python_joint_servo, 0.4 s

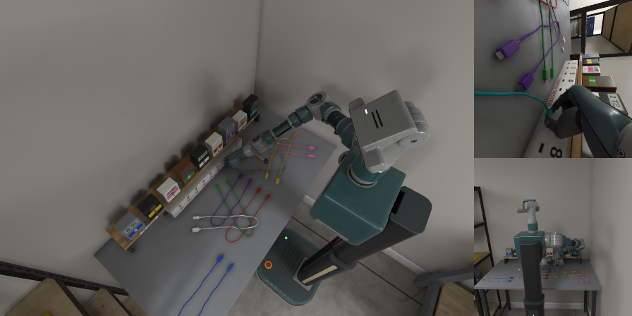R joints 66 41 -109 88 4 -4 12, 576 -50 38, 68 6 -73, -7 100 2, 2, tips 18 37 123, 16 62 125, 6 45 62, -10 43 56, -22 42 51. Torso joints 810. Base. Camera 121 455 1119, 34 -43 -83, -79 -62 0
arm.servo_j([1.147, 0.709, -1.895, 1.540, 0.072, -0.077, 0.203])
arm.gripper.move(0.002)
arm.move_thumb(0.018, 0.037, 0.123)
arm.move_index(0.016, 0.062, 0.125)
arm.move_middle(0.006, 0.045, 0.062)
arm.move_ring(-0.010, 0.043, 0.056)
arm.move_little(-0.022, 0.042, 0.051)
torso.move(0.810)
base.move(0.000, 0.000, 0.000)

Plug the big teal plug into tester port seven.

arm.servo_j([1.193, 0.683, -1.944, 1.520, 0.089, -0.104, 0.202])
arm.gripper.move(0.000)
arm.move_thumb(0.020, 0.069, 0.107)
arm.move_index(0.023, 0.027, 0.107)
arm.move_ring(-0.011, 0.044, 0.055)
arm.move_little(-0.022, 0.041, 0.051)
